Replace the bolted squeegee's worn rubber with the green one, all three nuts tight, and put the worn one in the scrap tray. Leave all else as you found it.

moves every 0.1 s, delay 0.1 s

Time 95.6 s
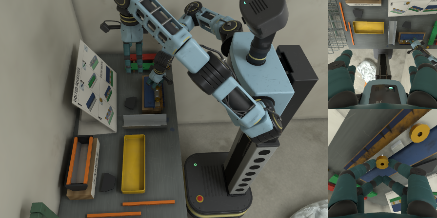C552 R486760492480597515439500421019t519482630i519517630m481506626r481494627e538687545 L474644418500600500494500600111t519566631i519434631m481434631r481566631e530626380

hold
hold
R503490502500505501500
R505482507500512501500
R511481517500530500500
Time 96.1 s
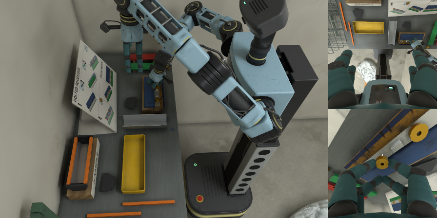C552 R486759492480597516437500422019t519482630i519517630m481506626r481494627e538686546 L474644418500600500494500600111t519566631i519434631m481434631r481566631e530626380

R517488527500548500500
R522495535501562500500
R525498538501568500500
R526499537501570500500
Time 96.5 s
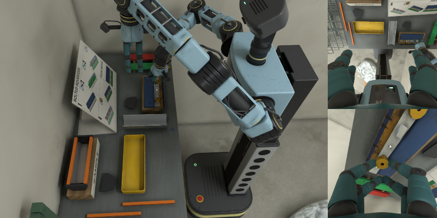C552 R491755501490597524407499464019t519482630i519517630m481506626r481494627e543684548 L474644418500600500494500600111t519566631i519434631m481434631r481566631e530626380

R526499535500571500500
R526499533500571500500
R525499532500571500500
R524499530501571499500
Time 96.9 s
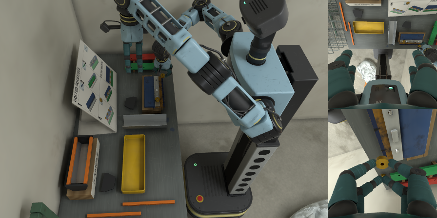C552 R500755513510597523409500542019t519482630i519517630m481506626r481494627e550682551 L474644418500600500494500600111t519566631i519434631m481434631r481566631e530626380

R523500528501570499500
R520505525501565500500
R517513522500557500500
R512529516500541500500
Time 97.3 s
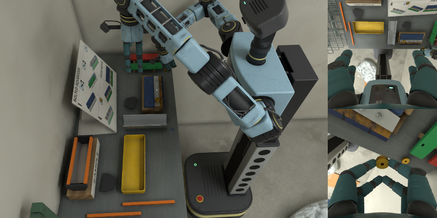C552 R507756522524597509465500594019t519482630i519517630m481506626r481494627e558678554 L474644418500600500494500600111t519566631i519434631m481434631r481566631e530626380

R508542509500525500500
R504544503
R502537501
R501527499501501501500
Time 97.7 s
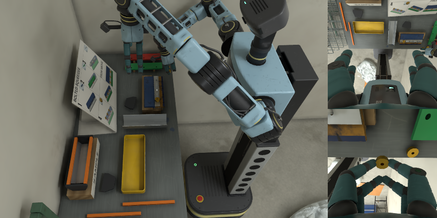C552 R509769525527596501494500600019t519482630i519517630m481506626r481494627e557681553 L474644418500600500494500600111t519566631i519434631m481434631r481566631e530626380

R502519499
hold
hold
R501501499
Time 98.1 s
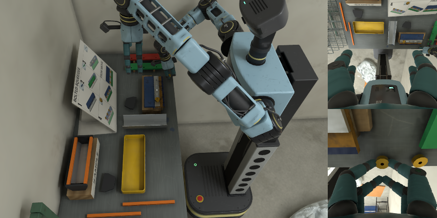C552 R509775525526597502495500600019t519482630i519517630m481506626r481494627e555683553 L474644418500600500494500600111t519566631i519434631m481434631r481566631e530626380

hold
hold
hold
Rt500505499i500490497m500497499r500503499
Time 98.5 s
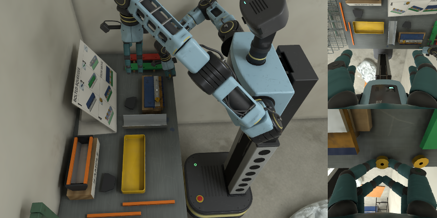C552 R509775525526597502495500600021t518481630i519518631m481507627r481494627e555683553 L474644418500600500494500600111t519566631i519434631m481434631r481566631e530626380

Rt500499500i500499500m500501500r500501500
Rt500498500i500502500m500502500r500498500
Rt500496500i500504500m500504500r500496500
Rt500493500i500507500m500511502r500488502
Ri500508500m500513503r500486503
Rt500497500i500504500m500513503r500487503
Rm500509502r500491502
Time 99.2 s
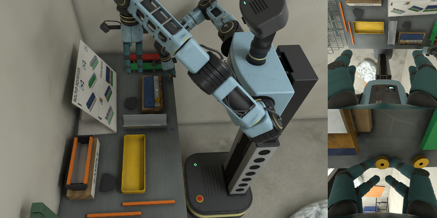C552 R509775525526597502494500600035t519474630i519525631m481518629r481482629e555683553 L474644418500600500494500600111t519566631i519434631m481434631r481566631e530626380

Rt500500501m500506502r500494502
Rr500496501
R501491500
R501476499m500501500
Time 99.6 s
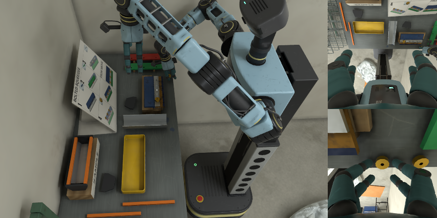C552 R509775525526597502494500600036t519474631i519526631m481525631r481475631e555683553 L474644418500600500494500600111t519566631i519434631m481434631r481566631e530626380

R501457499500501500500
R501440498500502500500
R499437492500510500500
R497447483500524501500
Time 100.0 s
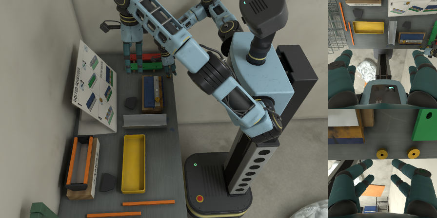C552 R509761525525597501496500600036t518474631i519526631m481526631r481474631e561677554 L474644418500600500494500600111t519566631i519434631m481434631r481566631e530626380

R494465471500541501500
R491482461500556502500
R487493454501566502500
R485499452501572503500
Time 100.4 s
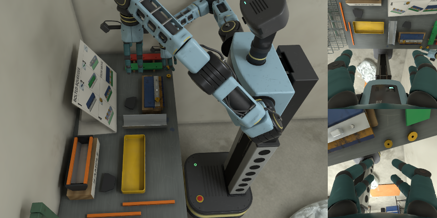C552 R507750516521597491541500591036t518474631i519526631m481526631r481474631e561676554 L474644418500600500494500600111t519566631i519434631m481434631r481566631e530626380

R484501451502573503500
R482501452502574503500
R482501453502574502500
R480501455502574501500
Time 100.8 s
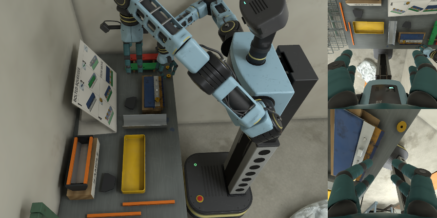C552 R501751500506598482595500532036t518474631i519526631m481526631r481474631e557679553 L474644418500600500494500600111t519566631i519434631m481434631r481566631e530626380

R480501457502574500500e471516490
R480502460503574500500e465518486
R480501462503574500500e461519482
R481501464503574499500e459521478
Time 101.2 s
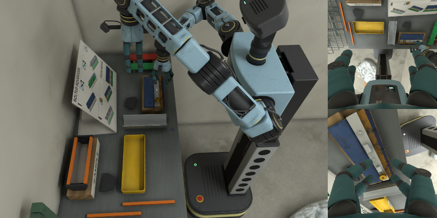C552 R493751487493599486587500451036t518474631i519526631m481526631r481474631e546684550 L474644418500600500494500600111t519566631i519434631m481434631r481566631e530626380

R483501466502573499500e459522474
R485501467501572498500e461521472
R488501471501565499500
R491500477500553499500
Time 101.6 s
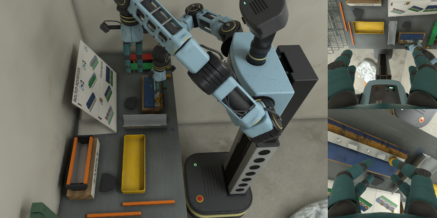C552 R487752476489599497524500403036t518474631i519526631m481526631r481474631e533691541 L474644418500600500494500600111t519566631i519434631m481434631r481566631e530626380

R495500484500537499500
hold
R500500496500509500500
hold
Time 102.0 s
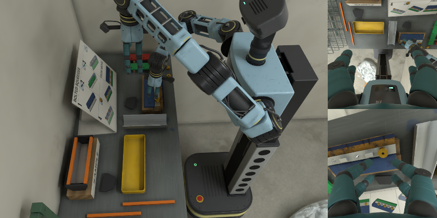C552 R485752471490599502483500401036t518474631i519526631m481526631r481474631e529694537 L474644418500600500494500600111t519566631i519434631m481434631r481566631e530626380

hold
hold
R502502499t500506500i500496500m500495500r500505500
R502506499500501500500
R502508500500502500500t500506500i500496500r500505500
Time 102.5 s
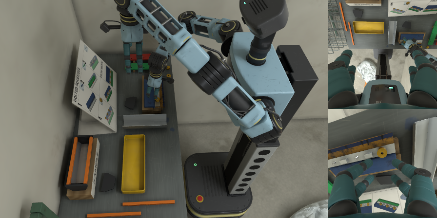C552 R485753471490599502482500402031t518477631i519524631m481524631r481476631e529694537 L474644418500600500494500600111t519566631i519434631m481434631r481566631e530626380

R501509500500503500500t500506500i500496500m500496500r500505500
R501509500t500506500i500496500m500496500r500505500
R501510499500502500500t500506500i500496500m500496500r500505500
R501508499t500506500i500496500m500496500r500505500
